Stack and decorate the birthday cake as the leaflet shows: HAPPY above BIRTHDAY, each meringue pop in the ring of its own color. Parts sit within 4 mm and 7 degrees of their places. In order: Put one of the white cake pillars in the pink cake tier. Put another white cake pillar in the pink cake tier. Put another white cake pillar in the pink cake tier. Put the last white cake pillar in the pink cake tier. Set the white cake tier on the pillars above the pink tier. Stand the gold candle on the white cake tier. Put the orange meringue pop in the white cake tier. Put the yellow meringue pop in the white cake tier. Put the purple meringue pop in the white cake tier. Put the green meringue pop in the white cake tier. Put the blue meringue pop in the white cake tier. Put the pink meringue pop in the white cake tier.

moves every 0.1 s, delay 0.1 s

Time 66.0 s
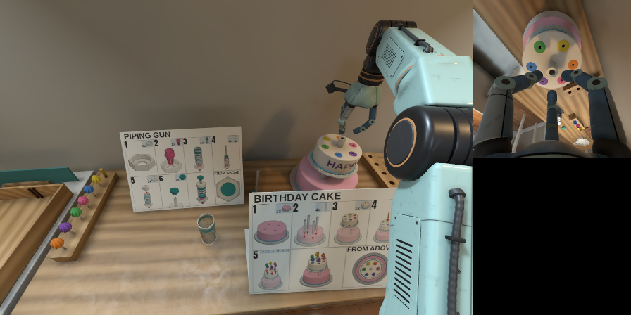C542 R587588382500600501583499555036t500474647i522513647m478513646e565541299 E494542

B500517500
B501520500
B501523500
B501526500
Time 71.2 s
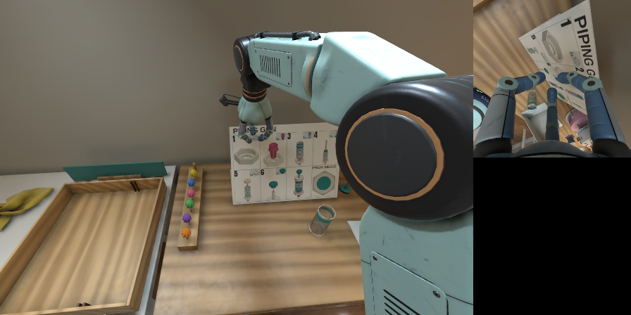C542 R506591371507598520576482563023t500479646i516509646m483510645e535525279 E494542

R447515495505497498500
R448518500506497498500i501501501m498501501
R451522505506497499500t500501500i501500500
R453525509506498499500t500501500
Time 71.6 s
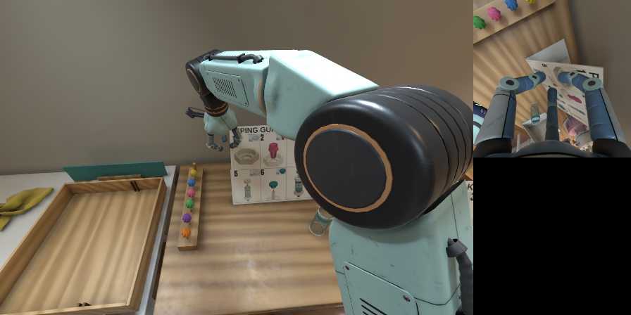C542 R483598371509596528572474564024t500479647i517510646m482510646e525529282 E494542

R456528514506498499500
R458531517506498499500
R462534519506498499500
R466537521506498499500
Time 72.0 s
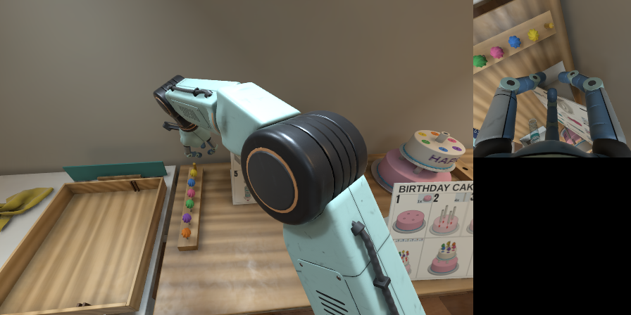C542 R465612378511593536570467563024t500480647i518510646m482510646e512541289 E494542

R471541521505498499500
R477543521504498499500
R486539517503499500500
R493533513
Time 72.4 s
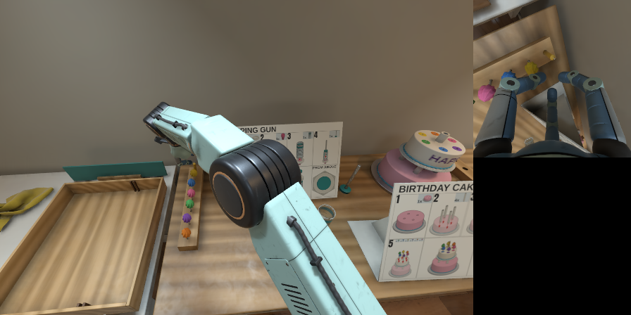C542 R454629386512590541568463563024t500480647i518510646m482510646e503557296 E494542

R499518507
hold
R500500500501500500500
hold
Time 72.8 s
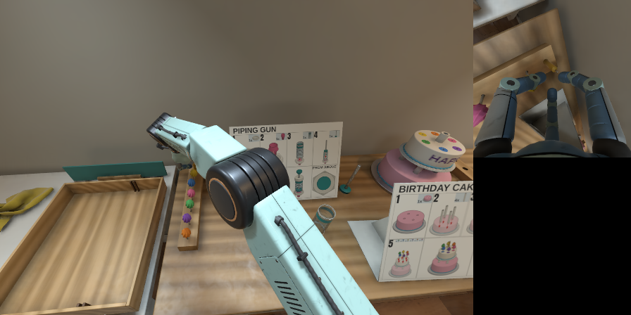C542 R454634388511590542568462562024t500480647i518510646m482510646e502560298 E494542

hold
R500507506
R498515511
R498519511
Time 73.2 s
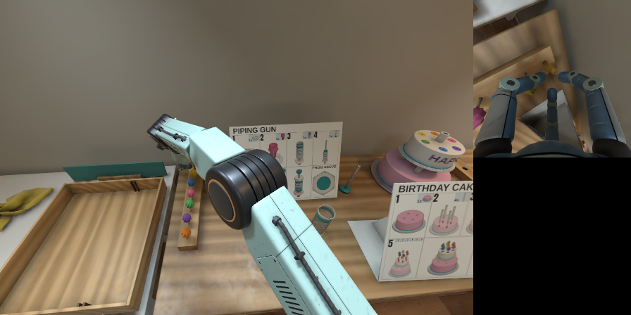C542 R453637391511590542568462562024t500480647i518510646m482510646e500564299 E494542

R498520509
R499518505501499500500
R499515502
R500509501
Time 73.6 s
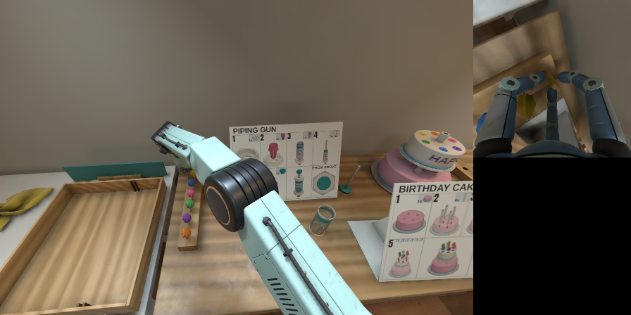C542 R453645393511590543568462563024t500480647i518510646m482510646e499569301 E494542

hold
hold
Rt500505500i496498500m504498500
hold
Rt500505500i496498500m504498500
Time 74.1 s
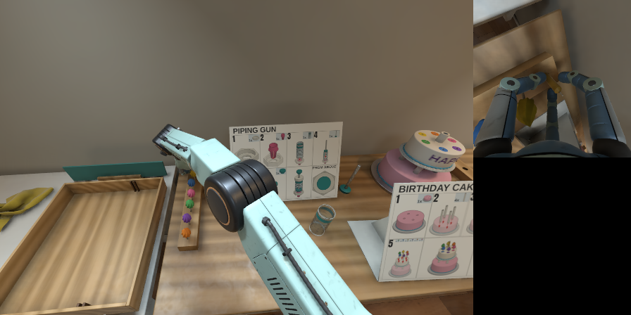C542 R453645393511590543568462563021t500482647i516509646m484510646e499570301 E494542

Rt500505500i496498500m504498500
Rt500505500i496498500m504498500
Rt500503500i496498500m504497500
Rt500500499i500500499m504497500
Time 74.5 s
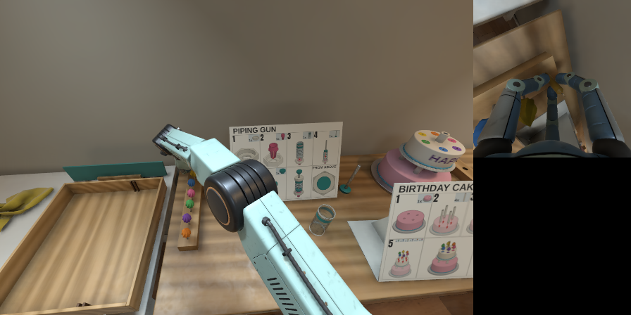C542 R453645393511590543568462563011t500487647i513507647m488507647e499570301 E494542

Rt500504498i496498498m502498498
Rt500509496i491495495m508496495
Rt500511495i488493494m510495494
hold
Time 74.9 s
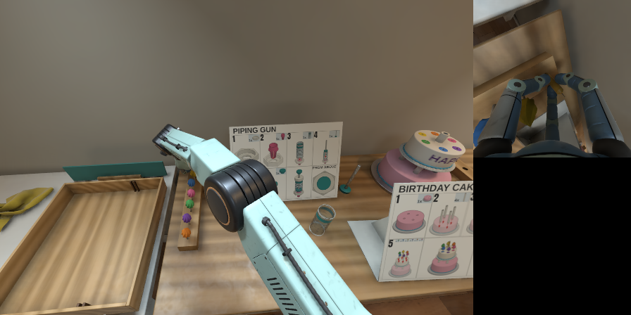C542 R453645393511590543568462563009t500489647i511506646m489506646e499570301 E494542

Rt500509496
hold
hold
R500489500
R500477500
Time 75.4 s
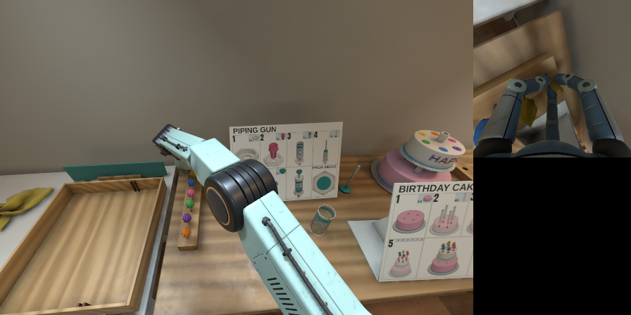C542 R453644393511590543568462563008t500489647i511506646m489506646e500569301 E494542

R501467500m510494494
R502461501
R505455502501500501500i489495494
R510450502502500501500
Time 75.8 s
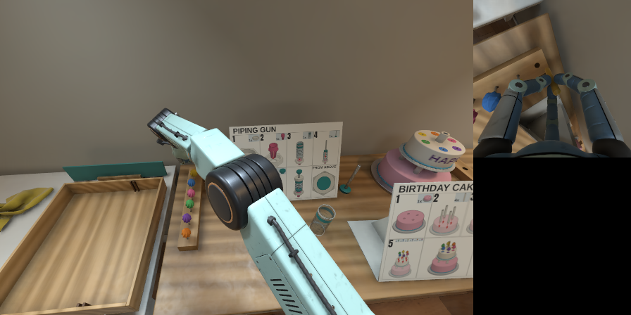C542 R454627394510589544568462562007t500490646i511506646m489506646e501563299 E494542

R515447503503500501500
R518448504504499501500
R521450504504499501500
R524451504504500501500
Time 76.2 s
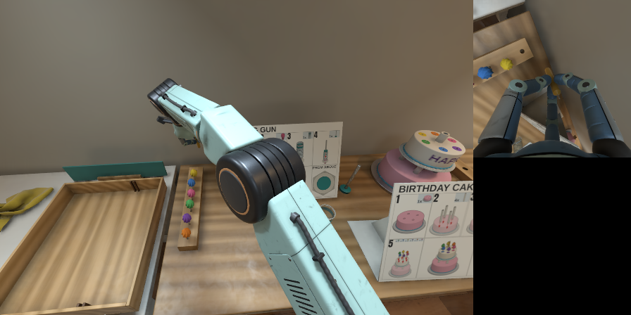C542 R461604395508587549568460561007t500490646i511506646m489506646e508551296 E494542

R527454505504500501500
R530455506504499501500
R533457505504499501500
R537459505504500500500t500507497i489496495m511495494
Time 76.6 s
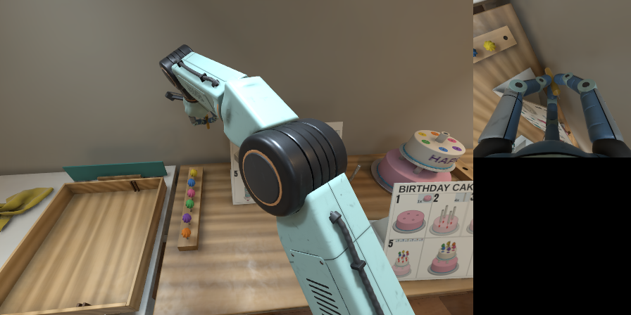C542 R474585398506584554568457559007t500490646i511506646m489506646e517540291 E494542

R539463505503500500500
R542466505502500501500
R545470505
R548475504
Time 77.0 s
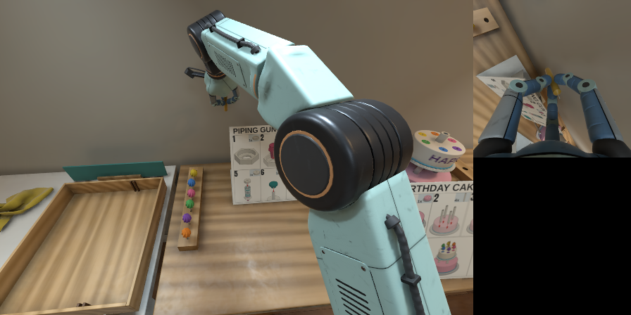C542 R492570400505582557569456558007t500490646i511506646m489507646e527533288 E494542

R551481503499500500500
R553486502498500499500
R553491501497500499500
R555495500496501499500i488496494
